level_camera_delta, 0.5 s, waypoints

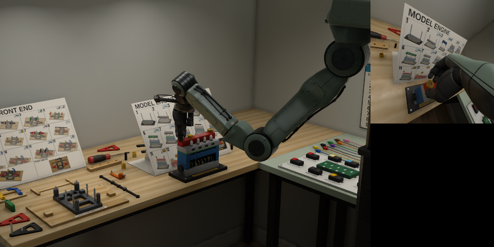R -19 659 2015, 1 100 0, 3 0 100, 30, tips 19 32 148, 31 81 149, 8 80 150, -13 50 76. Base. Camera 1648, 0 29 96, 100 0 0

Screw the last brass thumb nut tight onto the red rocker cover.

R501500501500401501499t501500501i500500500m500501500r500498504 B500500500
